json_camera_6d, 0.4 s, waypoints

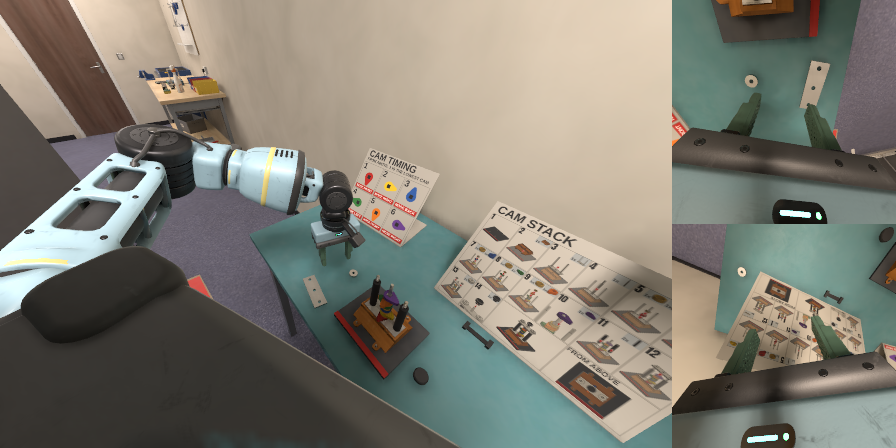R 503 124 283, 0 76 64, -95 -19 23, 70. L 0 91 609, 1 76 64, -94 23 -26, 59. Base. Camera 597, 0 -76 -65
{"right": {"position": [0.503, 0.124, 0.283], "rotation": [-0.298, 0.615, -0.730, -0.955, -0.193, 0.227], "gripper": 0.070}, "left": {"position": [0.000, 0.091, 0.609], "rotation": [0.343, 0.603, -0.720, -0.939, 0.227, -0.258], "gripper": 0.059}, "base": [0.000, 0.000, 0.000]}

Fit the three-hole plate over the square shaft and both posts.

{"right": {"position": [0.503, 0.124, 0.283], "rotation": [-0.298, 0.615, -0.730, -0.955, -0.193, 0.227], "gripper": 0.070}, "left": {"position": [-0.060, 0.169, 0.657], "rotation": [0.411, 0.587, -0.697, -0.912, 0.270, -0.310], "gripper": 0.073}, "base": [0.000, 0.000, 0.000]}
